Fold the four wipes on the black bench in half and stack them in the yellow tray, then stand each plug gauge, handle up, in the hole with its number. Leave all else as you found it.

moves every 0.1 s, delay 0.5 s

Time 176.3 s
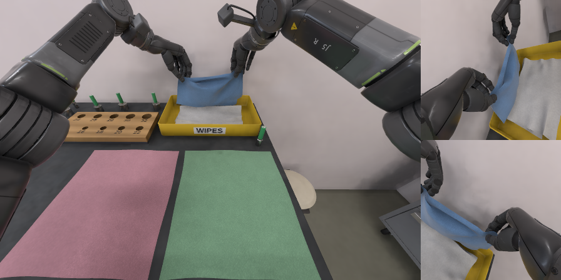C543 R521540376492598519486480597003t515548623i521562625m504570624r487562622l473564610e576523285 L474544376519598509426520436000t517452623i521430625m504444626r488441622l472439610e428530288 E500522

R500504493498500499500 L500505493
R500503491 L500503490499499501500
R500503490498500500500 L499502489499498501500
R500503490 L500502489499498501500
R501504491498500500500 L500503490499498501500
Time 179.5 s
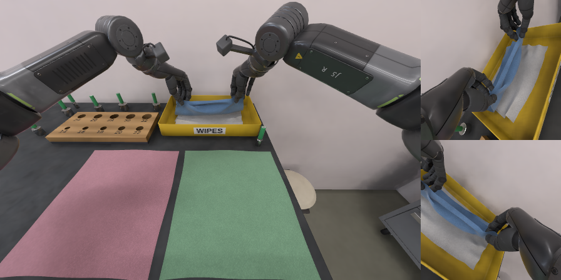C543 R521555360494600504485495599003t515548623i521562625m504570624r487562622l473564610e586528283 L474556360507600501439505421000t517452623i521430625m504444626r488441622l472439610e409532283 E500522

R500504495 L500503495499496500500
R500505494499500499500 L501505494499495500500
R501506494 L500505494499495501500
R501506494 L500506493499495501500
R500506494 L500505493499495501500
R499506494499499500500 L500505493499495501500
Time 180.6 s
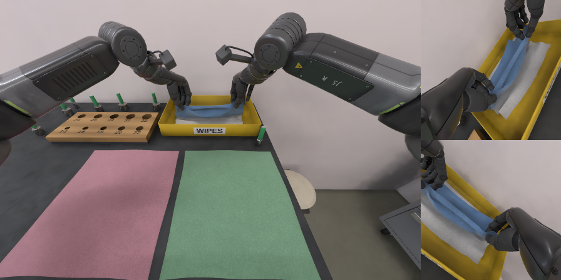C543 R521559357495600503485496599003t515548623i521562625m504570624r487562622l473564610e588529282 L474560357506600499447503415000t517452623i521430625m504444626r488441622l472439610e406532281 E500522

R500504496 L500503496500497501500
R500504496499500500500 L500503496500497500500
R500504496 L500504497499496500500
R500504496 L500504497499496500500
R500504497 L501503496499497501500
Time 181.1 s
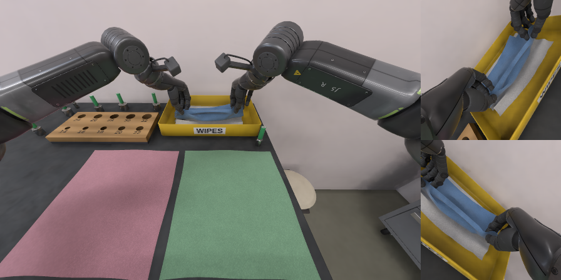C543 R521562355496600501484498599003t515548623i521562625m504570624r487562622l473564610e589531282 L474563355505600499454501411000t517452623i521430625m504444626r488441622l472439610e405533280 E500522

R501503497 L500502496500498501500
R500502497 L500501497500498500500
hold
R500500499
hold
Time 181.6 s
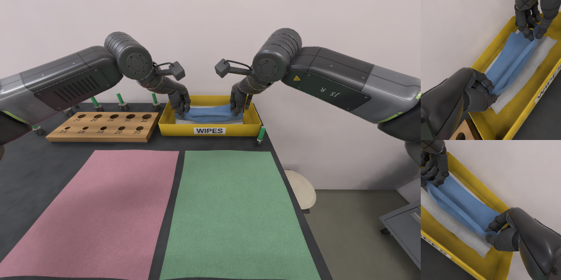C543 R521565353496600500484499599003t515548623i521562625m504570624r487562622l473564610e590532282 L474565354505600498459500409000t517452623i521430625m504444626r488441622l472439610e404533280 E500522

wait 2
Rt501504498i500495498r500501500l500501500 Lt499496498m500504498r500499500l500499500
Rt500492500i500500499r500504500l500504500 L500499499t498507500m500497499r500495500l500495500
Rt500480502i500506500m500500501r500507500l500507500 Lt498520502i500500501m500489500r500491500l501492500
Rt500477502i500509501r500507500l500507500 Lt498523502m500487500r500490500l501492500
Lt499518501m500490500l500493500
Lt499508500r500497500
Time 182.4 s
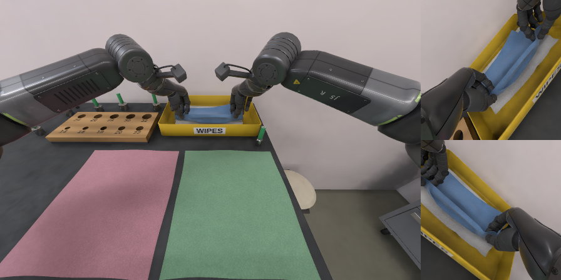C543 R521566353496600500484499599003t515548623i521562625m504570624r487562622l473564610e590532282 L474566353505600498461500408000t517452623i521430625m504444626r488441622l472439610e404533280 E500522

Lt500503500
hold
R500499500
L500499500
R500499500
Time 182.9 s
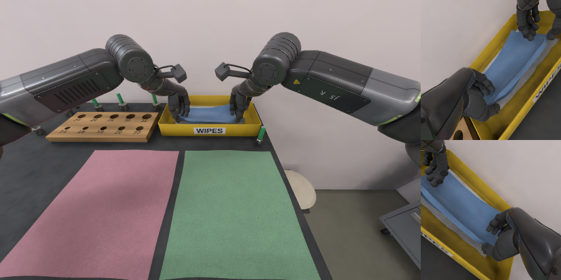C543 R521566353496600500484499599029t515525625i521569626m504570625r487570622l473572610e590532282 L474566353505600498461500408029t515475624i521430626m504431625r488430622l473429610e404533280 E500522

L500499500
R500498500 L500498500
R500498500
L500498500
R500499500 L500499500
hold
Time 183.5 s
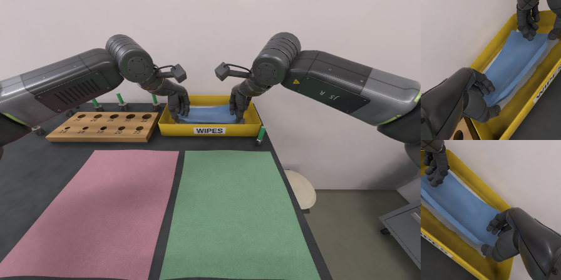C543 R521566353496600500484499599031t515524625i521570626m504570625r487571622l473572610e590532282 L474566354505600498461500408031t515477624i521430626m504430625r488429622l472428610e404533280 E500522

R500499500 L500499500
R500498500 L500497500
R500495500 L500495500
R500493499 L500493499
R500492498 L500492499
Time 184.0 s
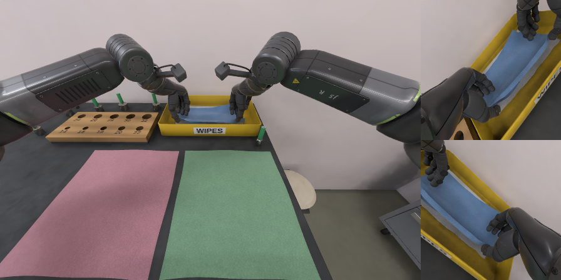C543 R521566354496600500484499599031t515524625i521570626m504570625r487571622l473572610e590532282 L474566354505600498461500408031t515477624i521430626m504430625r488429622l472428610e404533280 E500522

R500492499 L500492499
R500492499 L501492499e503495500
R500493499 L501494499
hold
L500498499
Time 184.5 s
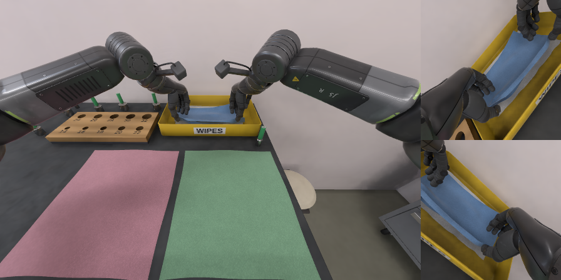C543 R521565354496600500484499599031t515524625i521570626m504570625r487571622l473572610e589532282 L474565354505600498461500408031t515477624i521430626m504430625r488429622l472428610e405533280 E500522

hold
hold
R501495499t500498500i500502500m500501500r500501500l500502500 L500495498500499500500t500502500i500497500m500497500r500498500l500497500
R501491499t500492500i500507500m500507500r500507500l500507500 L500490498501497500500t500508500i500492500m500492500r500492500l500492500
R501484498501501501500t500487500i500512500m500512500r500512500l501510500 L500484498502495500500t500513500i500487500m500487500r500488500l501490500
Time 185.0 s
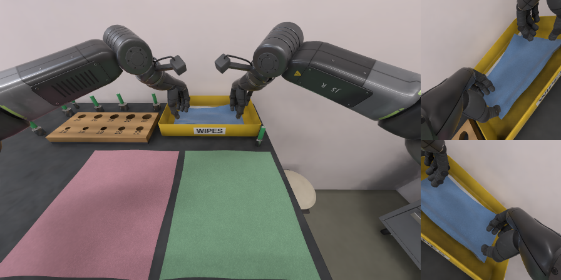C543 R521562354496600500484499599031t515524625i521570626m504570625r487571622l473572610e589531282 L474562355505600498461500408031t515477624i521430626m504430625r488429622l472428610e405531280 E500522

R501481498502500501500t500484500i500516500m500516500r500516500l500516499 L500481498502494500500t500517500i500484500m500484500r500484500l500485499
R502479498t500486500i500514500m500514500r500514500l500514498 L499479498502493500500t500513500i500487500m500487500r500487500l500488498
R502479498502500500500 L499478498503493499500
R501479498502501500500 L499478498503493499500l500498499
R501478498503501501500 L499478498503493499500
R502478498 L500479498502493500500
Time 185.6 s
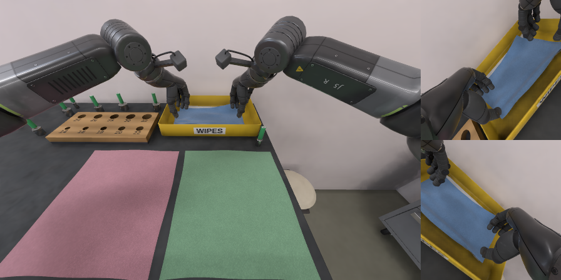C543 R521559354495600500485499599045t515517625i521577626m504577625r487577622l473579610e589529282 L474560354505600499464501407046t515484625i521422626m504422625r488422622l473420610e405529280 E500522

R502479499502500501500 L500479498502493500500e506486498
R501483499502500500500 L500482498502494500500
R501487499 L499486499502496500500
R501492498 L500492499501498500500
hold
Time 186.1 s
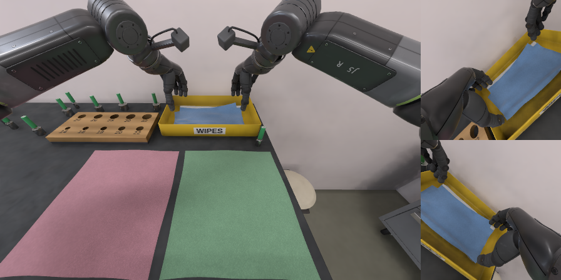C543 R522549354494600505485495599073t515503625i521591626m504591625r487591622l473592608e589525281 L473549354506600504476506403072t515497625i521409626m504409625r488409622l473411609e407523279 E500522

hold
hold
E500502
E494517
R500499499 E485540
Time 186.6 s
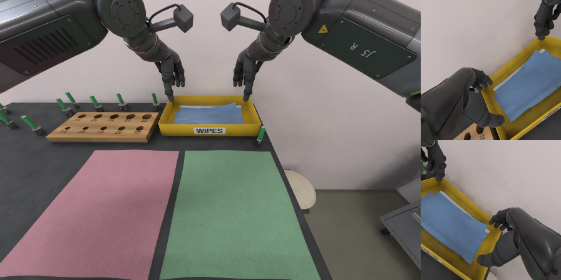C543 R523543354494600506485493599073t515503625i521591626m504591625r487591622l473592608e588523280 L473543354506600507483508402072t515497625i521409626m504409625r488409622l473411609e408520278 E500522

E478560
E477561
hold
hold
hold
hold
